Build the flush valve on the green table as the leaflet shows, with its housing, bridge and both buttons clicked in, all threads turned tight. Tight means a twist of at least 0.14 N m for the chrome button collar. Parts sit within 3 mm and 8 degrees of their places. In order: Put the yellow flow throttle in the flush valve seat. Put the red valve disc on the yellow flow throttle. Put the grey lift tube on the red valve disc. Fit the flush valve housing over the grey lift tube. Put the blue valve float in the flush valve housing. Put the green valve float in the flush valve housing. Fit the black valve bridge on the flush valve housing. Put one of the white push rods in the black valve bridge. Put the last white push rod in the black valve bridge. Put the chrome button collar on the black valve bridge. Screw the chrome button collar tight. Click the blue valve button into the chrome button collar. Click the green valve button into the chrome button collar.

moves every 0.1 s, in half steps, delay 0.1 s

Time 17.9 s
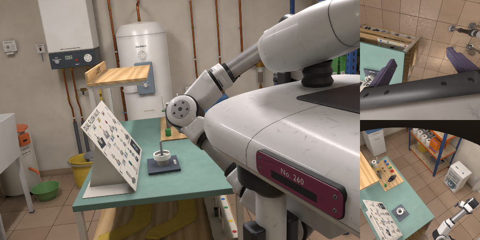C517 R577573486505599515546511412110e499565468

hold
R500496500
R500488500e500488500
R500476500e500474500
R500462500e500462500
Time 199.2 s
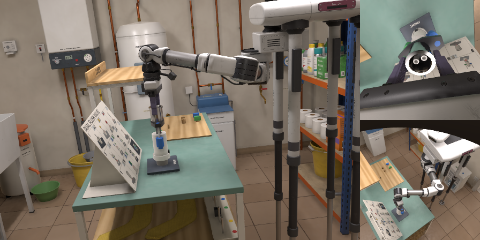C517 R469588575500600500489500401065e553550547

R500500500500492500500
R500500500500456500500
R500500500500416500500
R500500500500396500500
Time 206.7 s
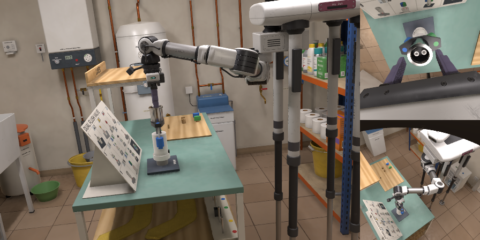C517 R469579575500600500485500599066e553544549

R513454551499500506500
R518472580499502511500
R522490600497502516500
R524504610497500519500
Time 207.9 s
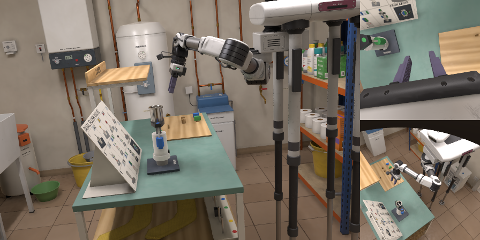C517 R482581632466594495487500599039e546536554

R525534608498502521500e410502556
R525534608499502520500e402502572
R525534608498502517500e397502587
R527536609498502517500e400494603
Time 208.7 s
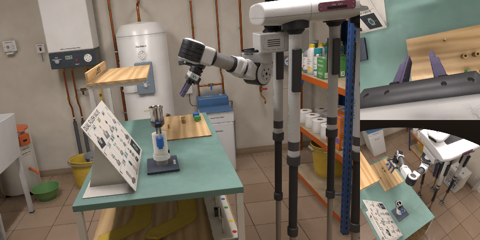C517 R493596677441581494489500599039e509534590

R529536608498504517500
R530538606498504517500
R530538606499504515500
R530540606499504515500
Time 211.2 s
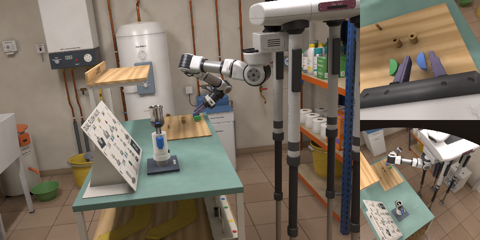C517 R508636736419558494493500600039e506557679

R498502499
R500500500498500499469
R500500500
hold
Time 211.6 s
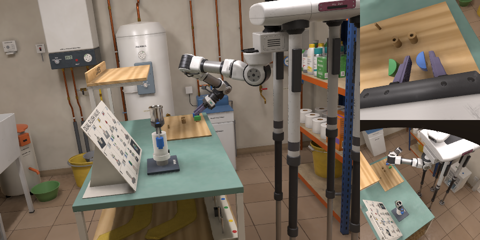C517 R508637736419558494493501600039e506557679

hold
hold
hold
hold
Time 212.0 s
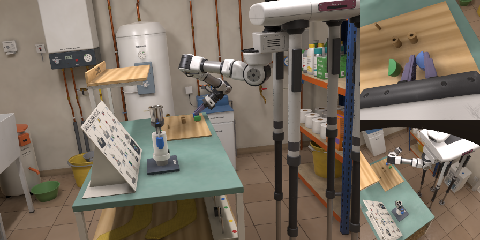C517 R508637736419558494493501600017e506557679

R500494500
R500486500
R500474500
R500466500
R500470500
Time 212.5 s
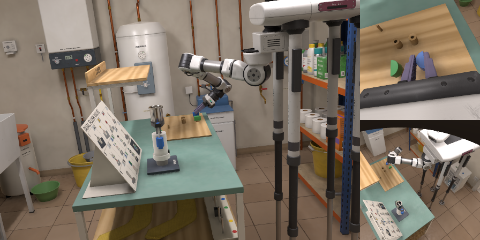C517 R508634736419558494493501600017e506556679

R498480499
R498490499
R500496500
hold
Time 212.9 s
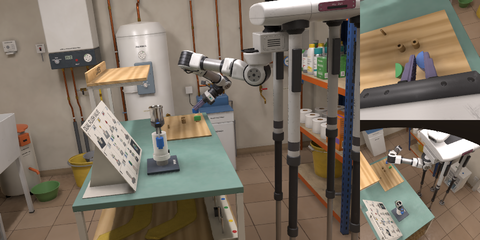C517 R508630736419558494493501600017e506553677

hold
R498490499
R497478496502498501500
R493460483502496501500
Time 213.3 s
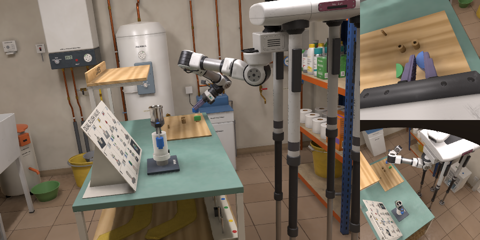C517 R508628736419558494493501600017e506552677

R485446466500492500500
R474436445500490500500
R466432428500490500500e483440425
R460432418500490500500
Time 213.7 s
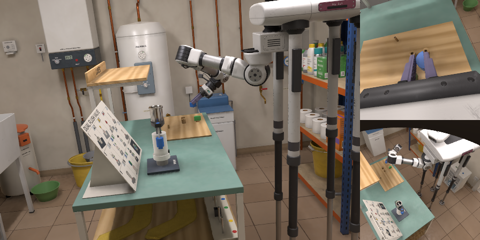C517 R504617727419558490488500599017e503545670

R460434413498490499500
R458438413500492500500
R457440412500494500500
R459442411e500466382
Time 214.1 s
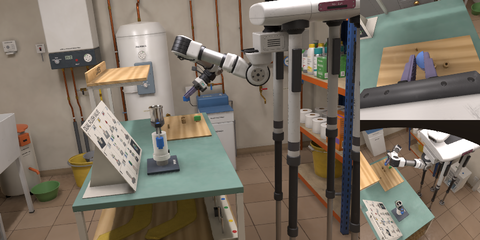C517 R496604710420559486482500598017e501533650

R460444409500496500500e501484376
R461446407e509490373
R461444407499496502500e513504370
R462444405499496502500e523506371
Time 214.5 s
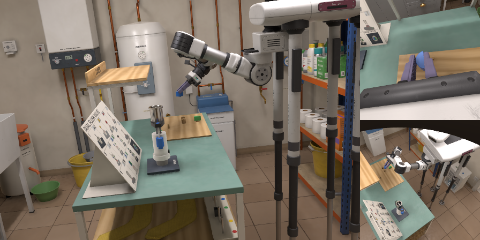C517 R487592691421559484480500598017e501528624

R463448404
R465450403
R470450403499498502500e563498377
R471452401e556534376
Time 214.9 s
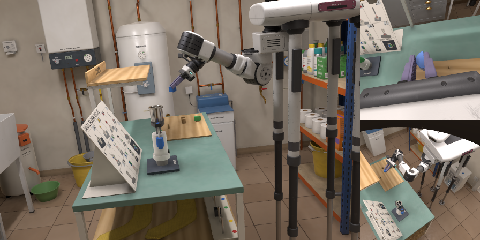C517 R480581671421559483479500598017e509527597

R472456399502498501500e562546383
R473460396e578538387
R478460395e591528397
R481462395499500502500e597534407
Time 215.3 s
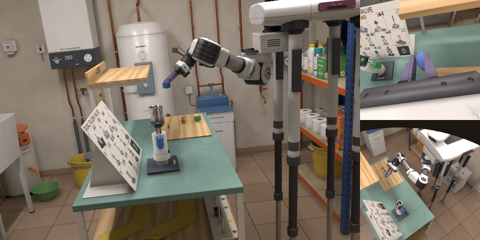C517 R474573649421559483478499598017e522534572

R481466393
R485472390
R488474389e607540437
R489478390e611532446
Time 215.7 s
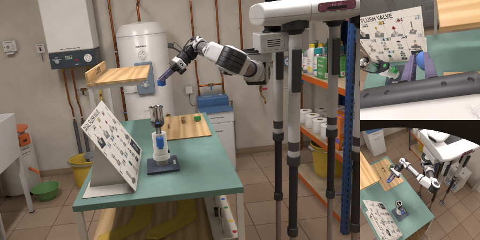C517 R471566627421559483478499598017e543542554

R490480388e608534457
R493486387499502502500
R495490388
R496496386498502499500
